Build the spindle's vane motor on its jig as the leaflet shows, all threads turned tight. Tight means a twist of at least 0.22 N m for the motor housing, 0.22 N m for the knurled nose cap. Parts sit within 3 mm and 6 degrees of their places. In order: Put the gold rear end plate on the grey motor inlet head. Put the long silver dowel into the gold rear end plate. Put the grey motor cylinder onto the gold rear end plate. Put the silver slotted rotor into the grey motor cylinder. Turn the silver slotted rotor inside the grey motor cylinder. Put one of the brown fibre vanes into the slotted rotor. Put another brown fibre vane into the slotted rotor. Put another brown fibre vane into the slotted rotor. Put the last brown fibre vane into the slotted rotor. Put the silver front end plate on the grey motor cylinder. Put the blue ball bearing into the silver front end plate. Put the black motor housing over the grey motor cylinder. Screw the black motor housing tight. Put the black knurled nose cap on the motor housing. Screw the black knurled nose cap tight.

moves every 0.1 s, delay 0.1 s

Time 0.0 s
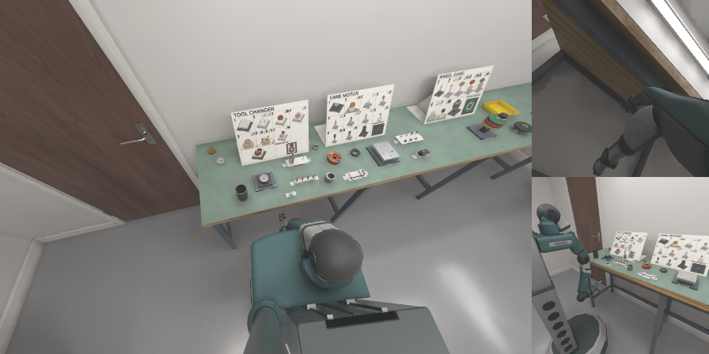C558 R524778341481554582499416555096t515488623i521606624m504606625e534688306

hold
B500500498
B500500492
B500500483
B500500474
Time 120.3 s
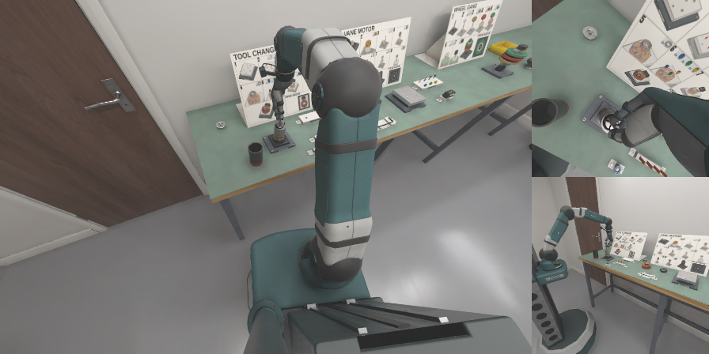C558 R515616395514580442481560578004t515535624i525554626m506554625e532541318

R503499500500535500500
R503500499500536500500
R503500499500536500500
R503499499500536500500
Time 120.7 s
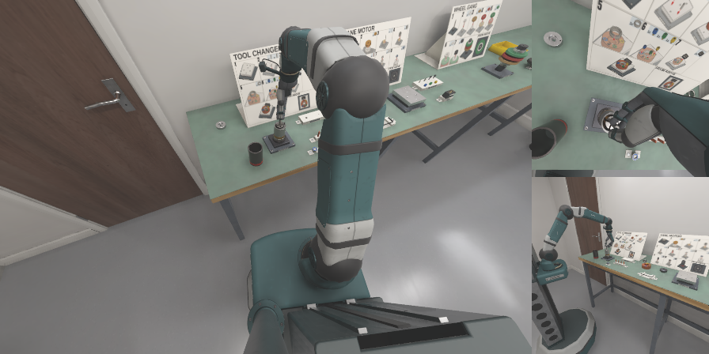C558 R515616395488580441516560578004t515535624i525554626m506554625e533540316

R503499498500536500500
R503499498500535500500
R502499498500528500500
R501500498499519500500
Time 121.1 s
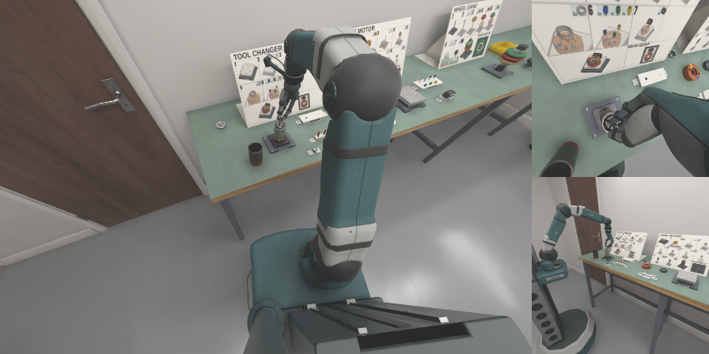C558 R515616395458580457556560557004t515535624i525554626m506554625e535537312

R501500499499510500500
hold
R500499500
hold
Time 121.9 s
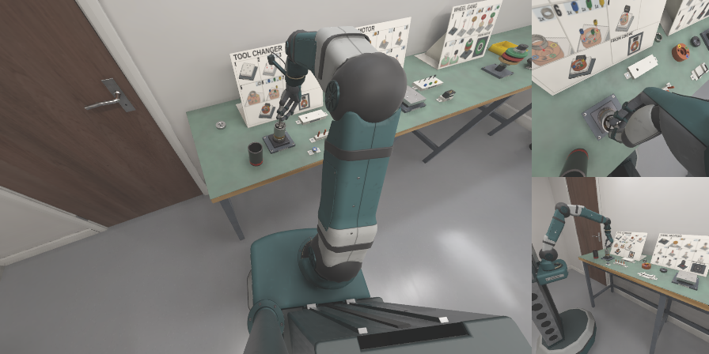C558 R515616395454580461561560551004t515535624i525554626m506554625e535537312

R499500501500492500500
R500500500
hold
hold
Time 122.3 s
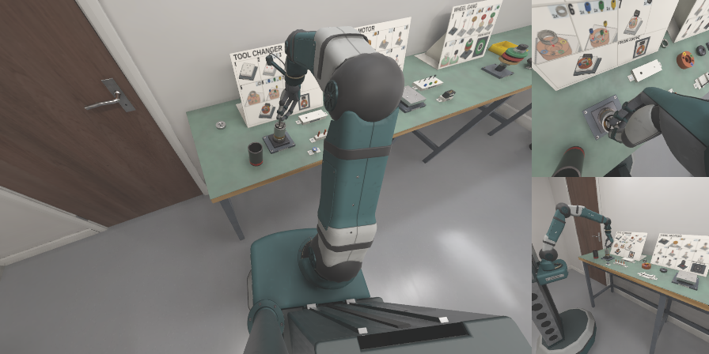C558 R515616395457580458558560555004t515535624i525554626m506554625e535537313

R500501500
R500503500
Rt500502499i499499499m500502500
Rt500496500i500509501m500509501
Rt500492500i500509499m500513501
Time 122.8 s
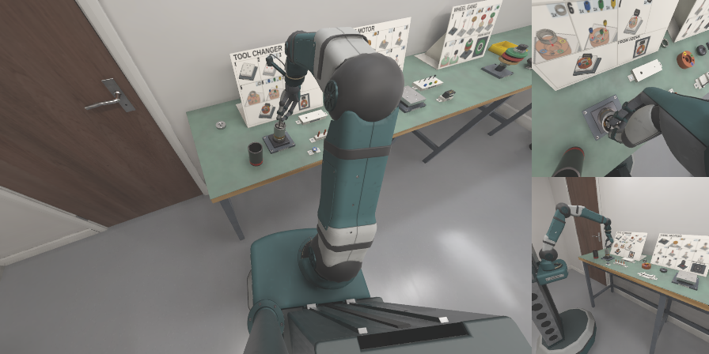C558 R515617395457580458558560555005t515534624i524555626m506555624e535537313

Rt500491500i500509499m500512501
Rt500494500i499508499m500508500
Rm500503500
Ri500503500m501500500
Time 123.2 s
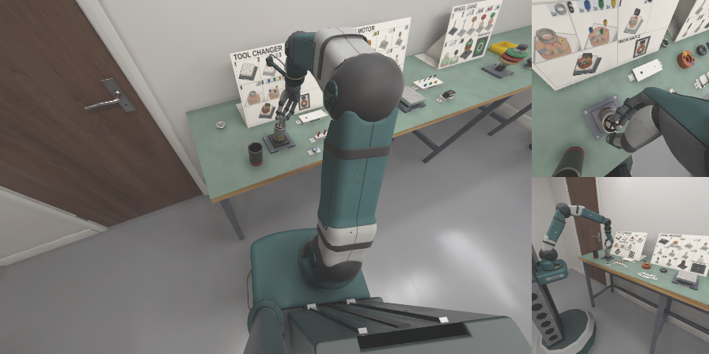C558 R515617395457580458558560555025t515526624i524565625m506568625e535537313

Rm500499500
Rm500499500
R500498500501501500500
R500491499503503500500
R501483498505505501500
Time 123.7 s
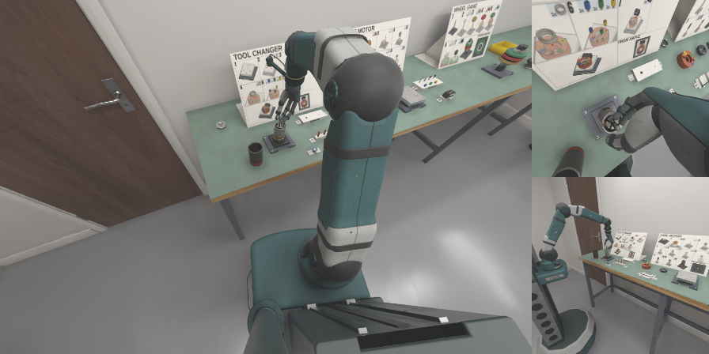C558 R515617395456580459558560555028t515525624i524568625m506568625e535537312

R501478498507506501500
R501480498507506501500
R500487499
hold
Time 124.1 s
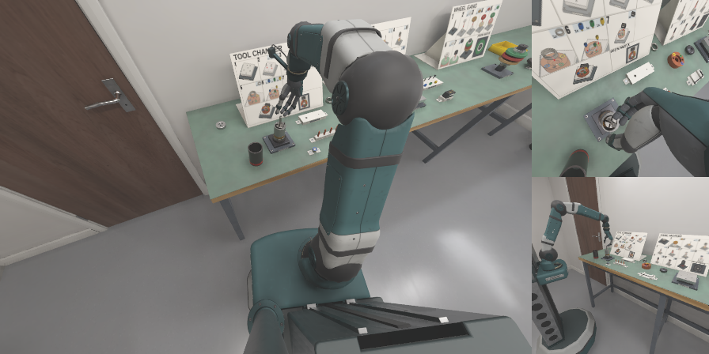C558 R515609395452583470562556555028t515525624i524568625m506568625e536533305

R500499501500500500500
hold
hold
Rt500497501i499505502m500496498
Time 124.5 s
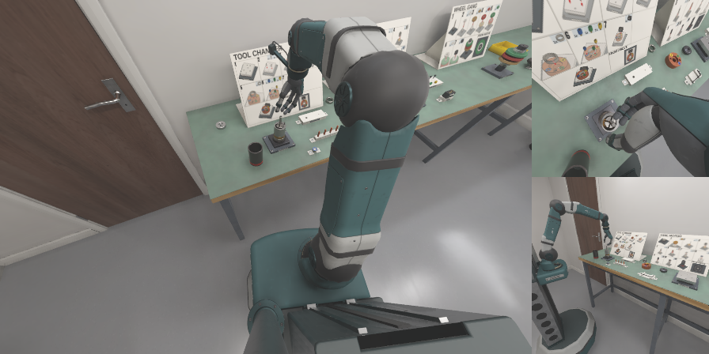C558 R515608395452583471562556555028t515525624i524568625m506568625e536533305

Rt500485502i498518503m499484486
Rt500472501i495527501m499479470
Rt500470498i495528497m500482459
Rt500478496i494519495m501492467
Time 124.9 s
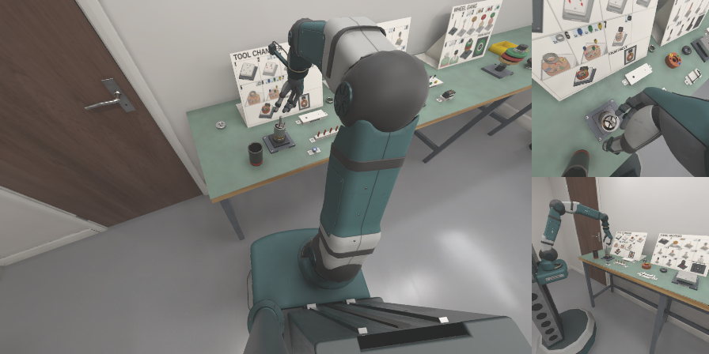C558 R515608395452583471562556555050t515504627i521591628m505548601e536533305

Ri496510497m501497484
Rm500499494
Rm500501496
Rm500501497
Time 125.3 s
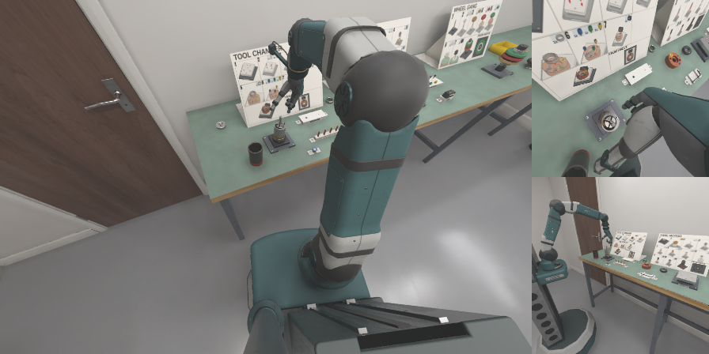C558 R515608395452583471562556555070t515489623i516606624m506543577e536533305

R507496500502502500500t500515502i499491502
R525486500508505501500t500518502i499489502
R542481500514508501500i500487501
R553487500517510500500t500511500i500489500
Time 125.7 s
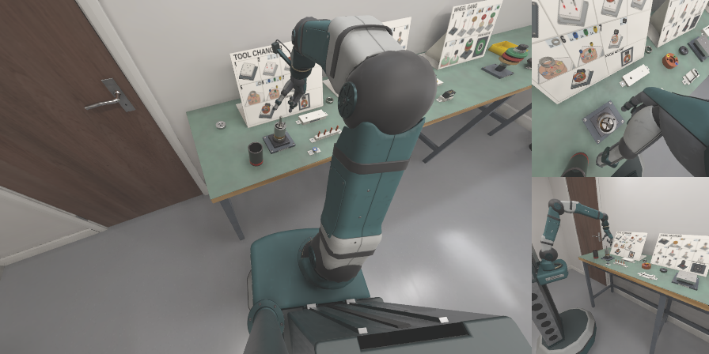C558 R522604395450584479564552556052t515503625i515596626m506544574e539530298

R557498501518511500500t500512500i500490500
R559505501518511499500t500513500i500490500
R559508500518511498500t500511500i500490500
R559512500518511497500t500509500i500490500
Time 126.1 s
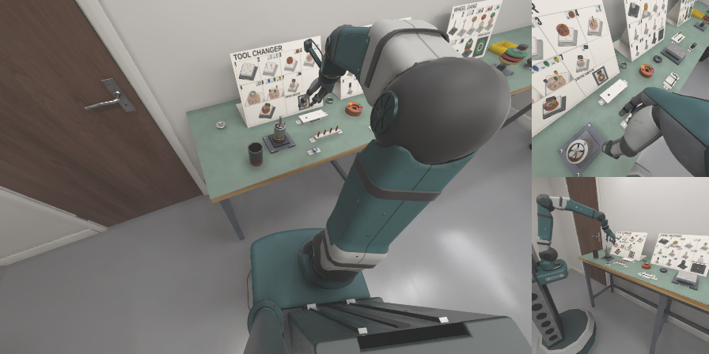C558 R541603397450586505572539557034t515515625i515584626m506544574e541527289

R559516500518511496500t500508500i500488500
R558520500518511495500t500509500i500487500
R556524500517510494500t500502499i500496499
R554529500516509493500t500502499i500496499
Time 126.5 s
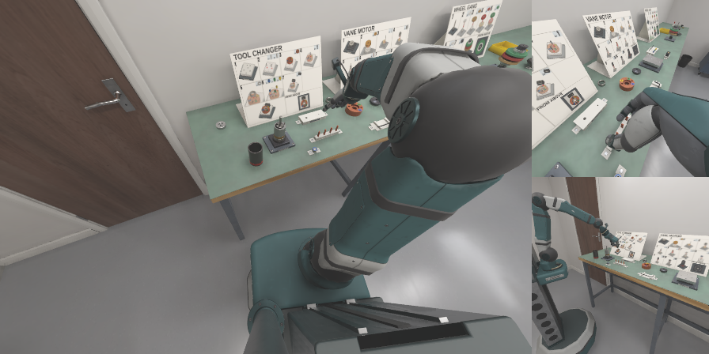C558 R567610398459583537584518552013t515527625i515568626m506543574e544527284

R549535500514508494500t500502499i500496499
R540543500511507495500t501506499i501493499m500500497
R528544501508505496500
R514535504t500498501i500502501m500500501
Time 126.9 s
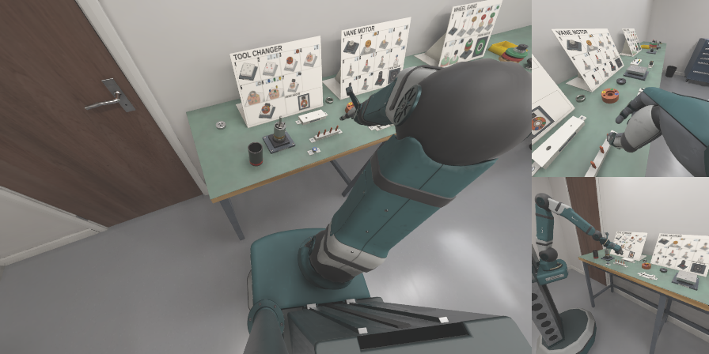C558 R585625400470578555589503545007t515531623i516562625m506544572e550530295

R504521505502500499500t500501500i500499500m500500501
R500509503t500498501i499502501m500500502
Rt500504499i500496499m500500499
Rt500501500i499500500m500500501
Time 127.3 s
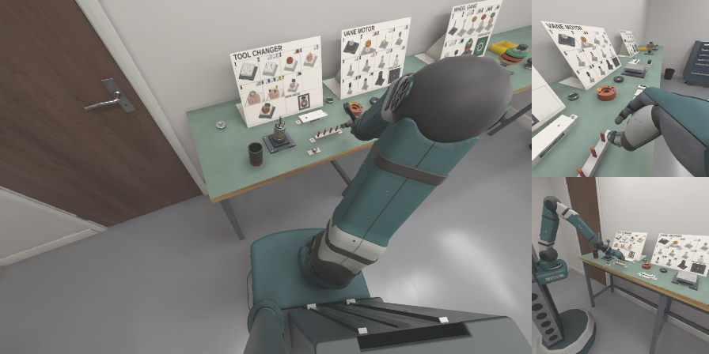C558 R586633401472576558590500544007t515531624i516563625m506543573e552532299

R500501500t500500501
Rt500498501
R500500500
hold
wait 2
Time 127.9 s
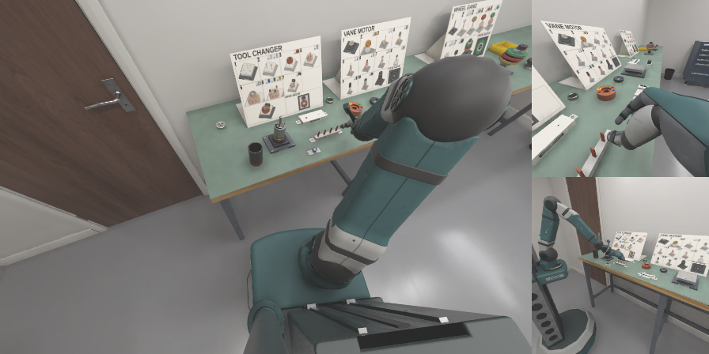C558 R586633401472576558590500544008t515530625i515563625m506543574e553532299

R497507505500499500500
R495513510500498500500
R493517513500498500500
R493517513500498500500
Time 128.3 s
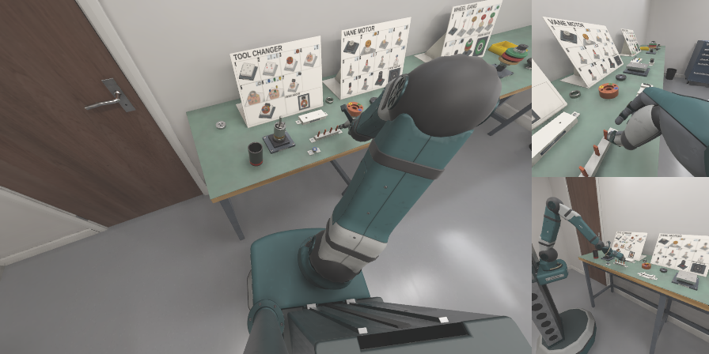C558 R585637405470577557589500546008t515530625i515563625m506543574e554534304

R494514510500498500500
R496509507
R498504503
hold
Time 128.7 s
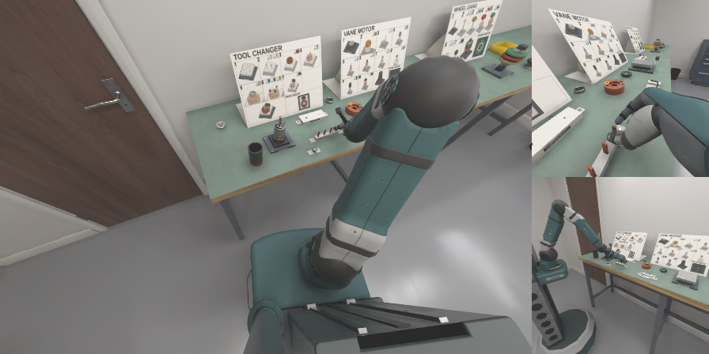C558 R583642408469576557588500548008t515530625i515563625m506543574e555536309

hold
Rt500506500i501496501
hold
Rt500506500i501495500
Rt500506500i501493500
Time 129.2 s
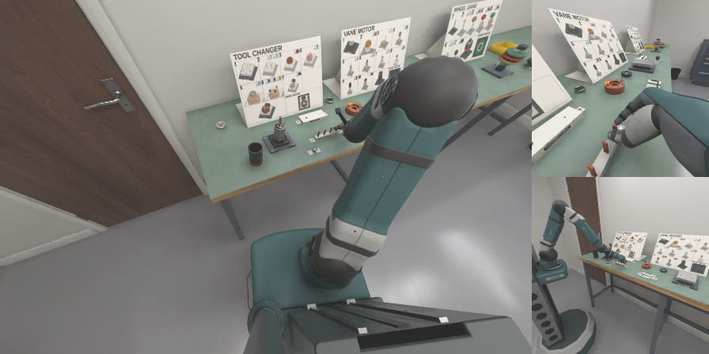C558 R583642408469576557588500548002t515534625i516560626m506543574e555536309

Rt500505500i500493500
Rt500505500i501493499
Rt500504499i501494498
Rt500508497i501492497m500500498
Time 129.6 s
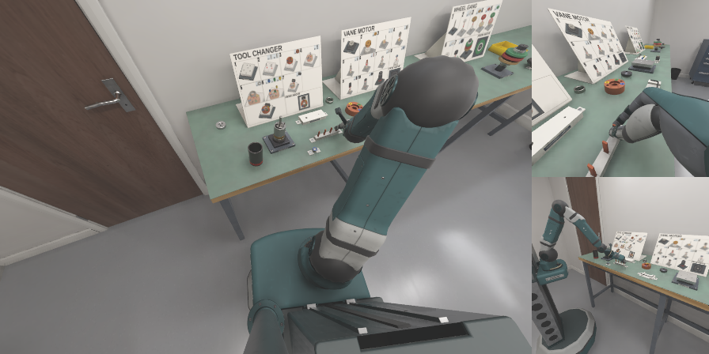C558 R583642408469576557588500548000t515539625i516554626m506543574e555536309

Rt501512495i501491496m500500497
Rt501513495i501493497m500500497
Rt501512496m500500497
R500498500m500500497
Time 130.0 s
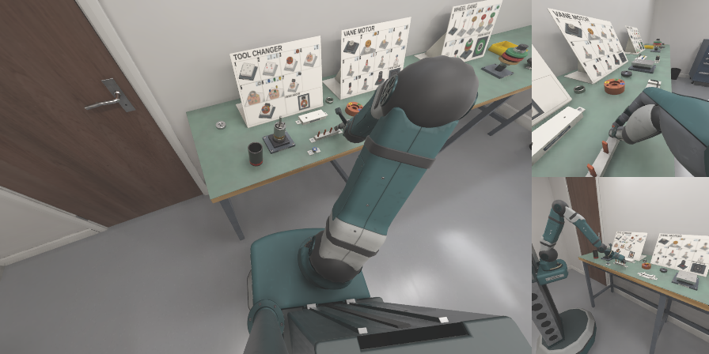C558 R583642408469576557588500548000t515538625i517551625m506543571e555536309

R500489500
R498477500m500500497
R491463498500498500500
R482455496500497500500m500500497
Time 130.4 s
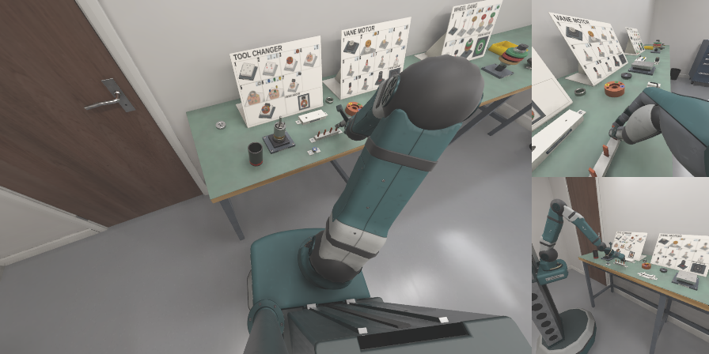C558 R583637408469576557588500548000t515538625i517551625m506543568e554535306

R471455493500495500500
R462461491500493500500i501494498m500500497
R455467490500491500500
R451472490499490500500
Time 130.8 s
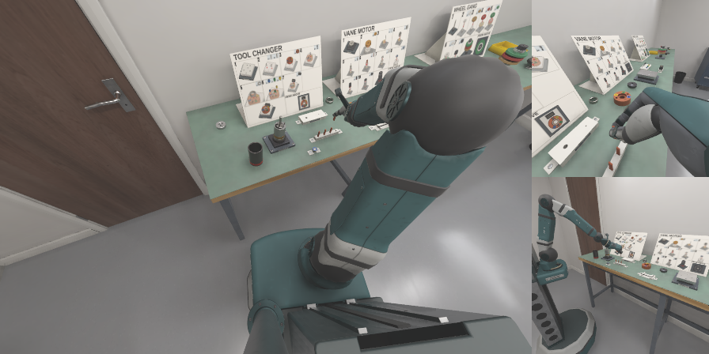C558 R572619405466576555585500553000t515538625i517551625m506544565e546528291

R448477490499490500500t502512496m500501499
R446480489500489500500
R445484489500488500500
R443487489500488501500
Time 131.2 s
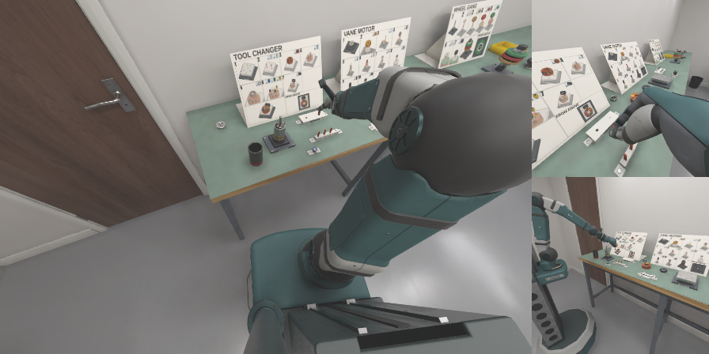C558 R549608399458577548575499566000t515538625i517551625m506544563e541526277

R442493489500488501500
R444499488500488501500
R453511490500489500500
R464523493499492500500
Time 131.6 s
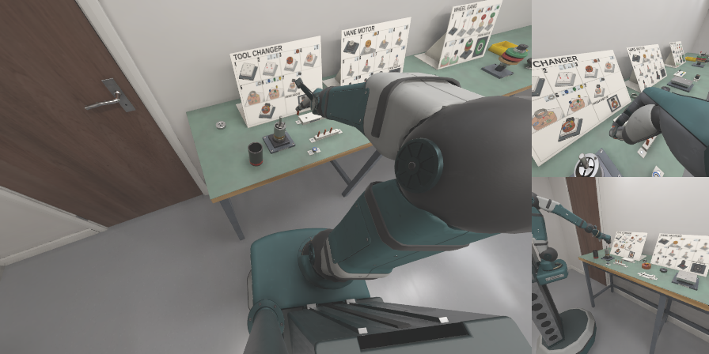C558 R530606395451577542564500576000t515538625i517551625m506544563e540525272

R479526497499495501500
R490521499500498501500
R497512499
hold
